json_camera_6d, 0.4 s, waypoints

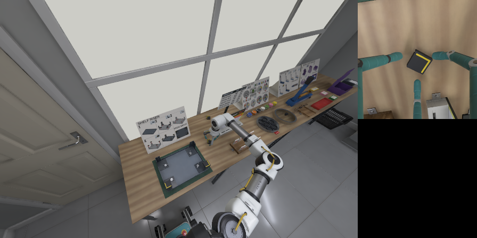R 280 195 1067, 2 61 79, 19 -78 59, 66, tips 0 -40 199, 34 19 199, -34 20 199. Base. Camera 965, 0 -66 -75
{"arm": {"position": [0.280, 0.195, 1.067], "rotation": [-0.981, -0.145, 0.130, 0.194, -0.781, 0.593], "gripper": 0.066, "thumb": [0.000, -0.040, 0.199], "index": [0.034, 0.019, 0.199], "middle": [-0.034, 0.020, 0.199]}, "base": [0.000, 0.000, 0.000]}

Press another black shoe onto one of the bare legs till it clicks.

{"arm": {"position": [0.280, 0.207, 1.086], "rotation": [-0.981, -0.145, 0.131, 0.195, -0.741, 0.643], "gripper": 0.059, "thumb": [0.000, -0.036, 0.199], "index": [0.030, 0.017, 0.199], "middle": [-0.030, 0.017, 0.199]}, "base": [0.000, 0.000, 0.000]}
